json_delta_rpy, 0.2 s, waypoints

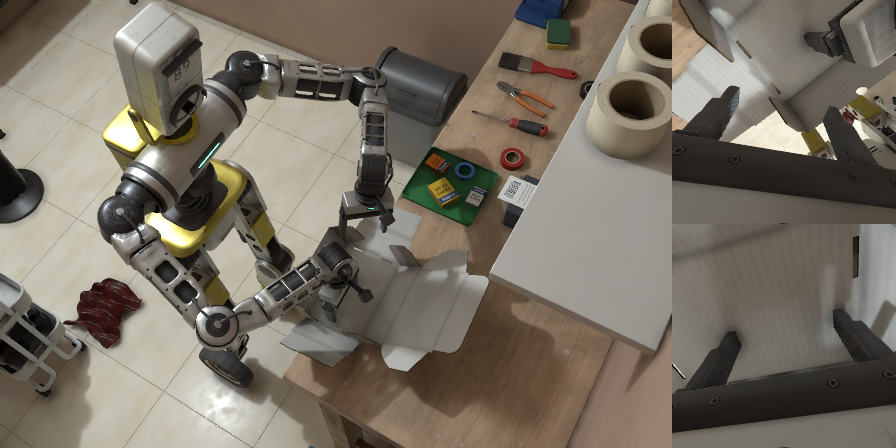R 439 -33 15, 1 0 -100, 6 -100 0, 99. L 422 108 123, -5 -21 -98, -71 -68 19, 90. Base. Camera 901 -566 1560, -33 39 -86, 85 52 -9

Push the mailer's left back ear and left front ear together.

{"right": {"position": {"x": -0.8, "y": -0.7, "z": -7.5}, "rotation": {"roll": -1.1, "pitch": 0.2, "yaw": 0.0}, "grip": 0.91}, "left": {"position": {"x": 26.0, "y": 11.5, "z": 2.2}, "rotation": {"roll": 5.0, "pitch": -0.3, "yaw": -22.0}, "grip": 0.99}, "base": {"forward": 0.1, "left": 0.0, "turn_left": 0.0}}
